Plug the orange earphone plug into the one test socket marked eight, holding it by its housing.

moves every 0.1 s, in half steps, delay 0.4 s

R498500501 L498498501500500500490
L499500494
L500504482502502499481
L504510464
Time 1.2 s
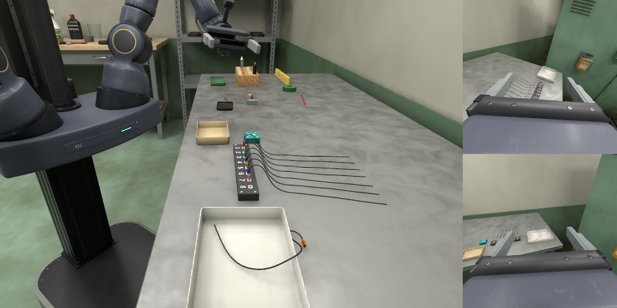C527 R414500344596511476477492403110e346439413 L506516437526511404405486473110e452443507

L507514449504502498473
L509520430504504500500
L509526414506506499491
L511530404508506498500
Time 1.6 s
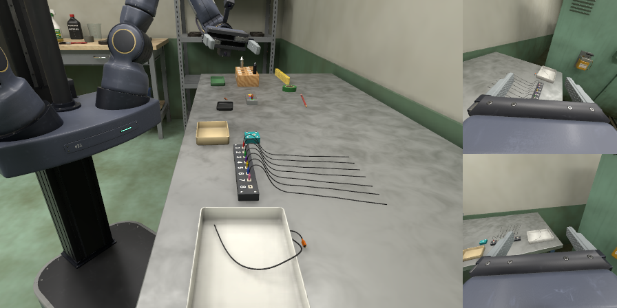C527 R414500344596511476477492403110e346439413 L507517433525512404404487474093e454444506

L512532401507506496490
L510534398507506496500
L510536398510508497490
L509534401510508497500
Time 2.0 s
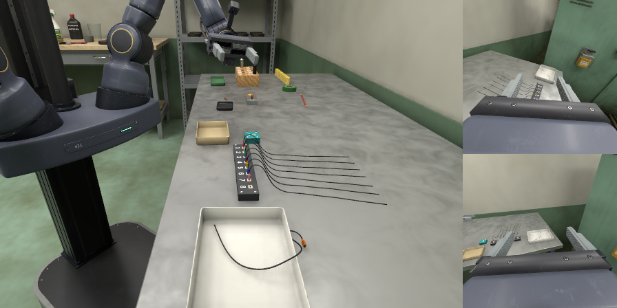C527 R414500344596511476477492403110e346439413 L509522416521516404403489477071e465448501

L511536400510508497491
L512540401508506498500
R498498501 L511542400510508497490
L511544404510508497500
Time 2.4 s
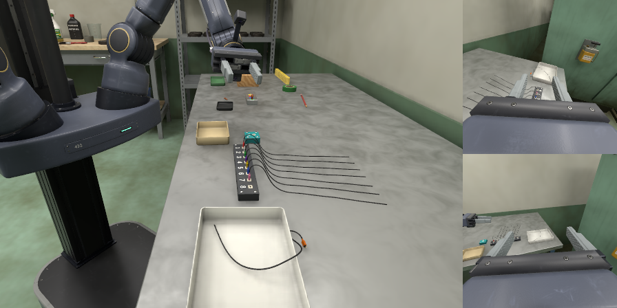C527 R414500344596512476477492403110e346439413 L511530395516521404402492482051e478454491

L510546407510508497491
L509548410512508496500
L509550410511510494490
L510548420511510494500
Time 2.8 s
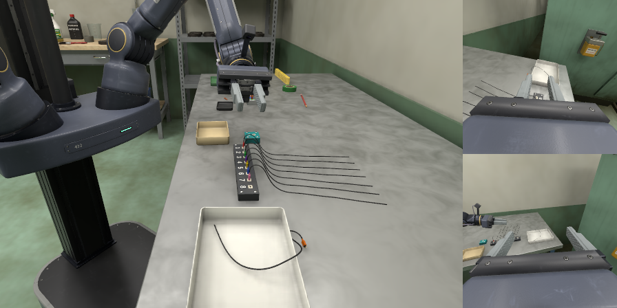C527 R414500344596512476477492403110e346439413 L514539374511527404401494487032e487463476

L509546435510508497500
L508540446508506498500
L506534459508506498500
L505526470505504497500
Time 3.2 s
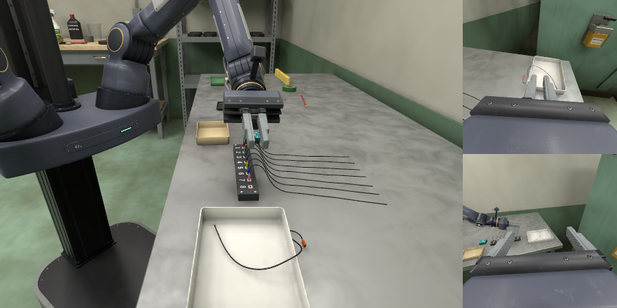C527 R414500344596512476477492403110e346439413 L516549355505534406400498494013e492474462

L502518483504502498500
L501508493
L498502496
L500498500
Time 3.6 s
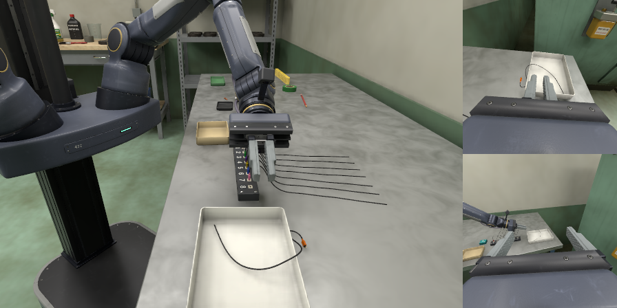C527 R414500344596512476477492403110e346439413 L517557345501539408400500499013e493481452

hold
hold
hold
hold
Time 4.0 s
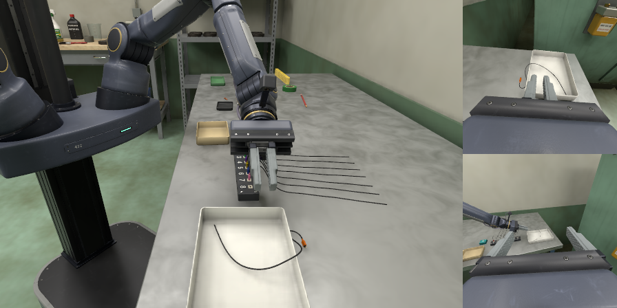C527 R414500344596511476477492403110e346439413 L517558344501540408400500499013e493482451

hold
L497496504
hold
hold
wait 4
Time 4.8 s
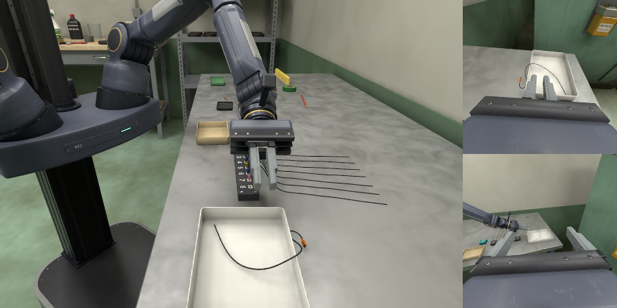C527 R414500344596511476477492403110e346439413 L517558344501540408400500499013e493482451

L506498495
L518500486
L534504474
L547510464
L555520458
L553532459
L539538471
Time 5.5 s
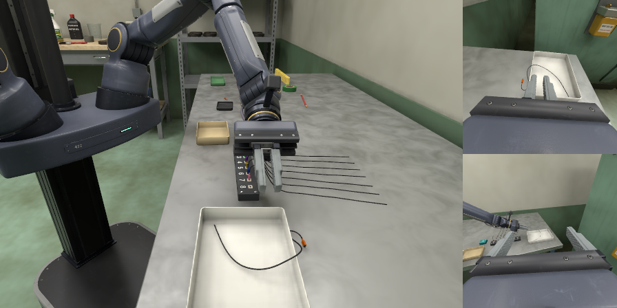C527 R414500344596511476477492403110e346439413 L521558341501540408400500499013e493484448

L521540484
L511532494
L502520499
L501508502
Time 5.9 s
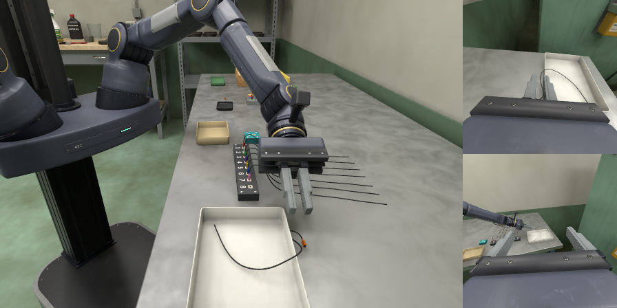C527 R414500343596512476477492403110e346439413 L531565333500540408400499499013e493496439

hold
hold
L498498501
hold
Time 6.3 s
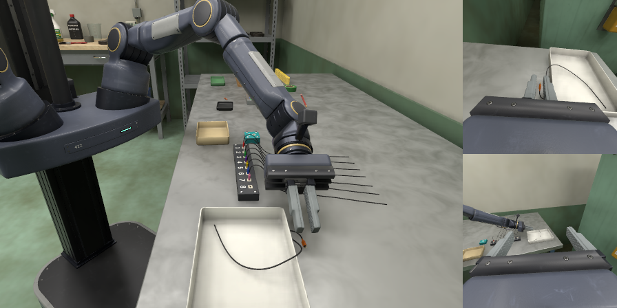C527 R414500344596511476477492403110e346439413 L533570332501540408400500499013e493501437

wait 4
L496504502
L496510502500502500500
L496516502
L498516501500502500500
L496514502500502500500
L499510503
